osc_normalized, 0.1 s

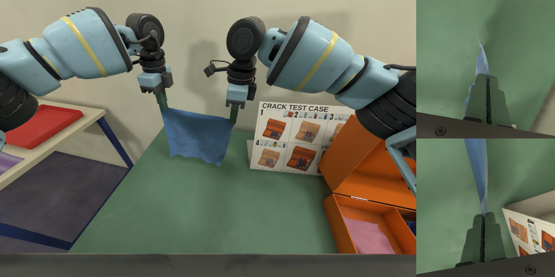R 505 -78 290, 1 1 -100, 97 -23 1, 2. L 574 156 293, 0 1 -100, 97 -25 0, 2. Base. Head 0 44. Camera 148 0 550, 72 0 -70, 0 -100 0

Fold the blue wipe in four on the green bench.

[0.000, 0.000, 0.000, 0.000, 0.000, 0.000, 1.00, 0.000, 0.000, 0.000, 0.000, 0.000, 0.000, 1.00, 0.000, 0.000, 0.000, 0.000, 0.000]
